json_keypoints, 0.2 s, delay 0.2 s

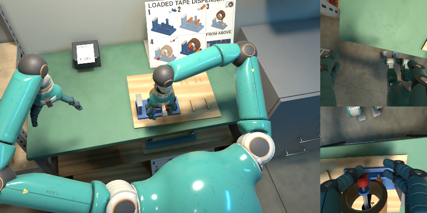R 384 -23 100, 0 0 -100, 22 98 0, 36, tips 0 -27 145, 12 26 146, -12 26 147. L 437 335 228, 0 0 -100, 0 -100 0, 126, tips 0 75 145, 12 -74 147, -12 -74 147. Base. Camera -131 238 1038, 49 -24 -84, -38 -92 4
{"right": {"points": [383.7, -22.9, 219.6, 377.9, -50.3, 99.6, 389.9, 4.2, 99.6], "thumb": [0.0, -27.0, 145.2], "index": [11.5, 25.9, 146.5], "middle": [-11.5, 26.0, 146.8]}, "left": {"points": [437.1, 334.8, 348.4, 437.2, 261.7, 228.5, 437.1, 407.8, 228.3], "thumb": [0.0, 75.1, 145.4], "index": [11.5, -74.1, 146.5], "middle": [-11.5, -74.1, 146.5]}, "base": [0.0, 0.0, 0.000]}

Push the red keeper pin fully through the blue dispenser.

{"right": {"points": [384.5, -21.1, 219.5, 378.8, -48.3, 99.5, 390.8, 6.0, 99.5], "thumb": [0.0, -26.8, 145.4], "index": [11.5, 26.0, 146.4], "middle": [-11.5, 26.1, 146.8]}, "left": {"points": [436.9, 334.7, 348.6, 437.1, 261.5, 228.7, 436.9, 407.6, 228.5]}, "base": [-0.1, 0.0, 0.000]}
